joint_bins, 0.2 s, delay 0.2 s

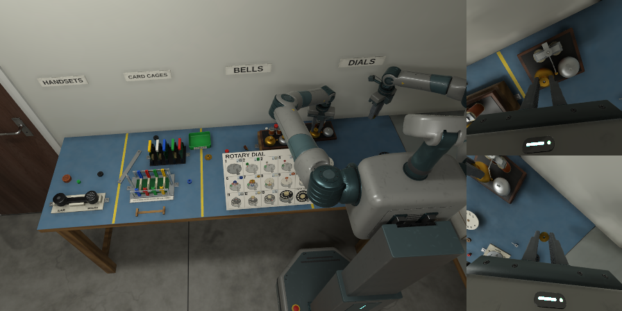R joints 89 34 -104 86 -90 76 -158, 676 -218 166, 0 0 -100, 50 -86 0, 25. L joints 82 13 -108 70 -91 68 -135, 686 59 62, 0 0 -100, -23 -97 0, 25. Torso joints 907. Base. Camera -423 542 1421, 58 -1 -81, -5 -100 -2

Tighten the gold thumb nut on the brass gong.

128 128 128 128 128 128 128 0 128 128 128 128 128 129 124 71 128 128 128 128
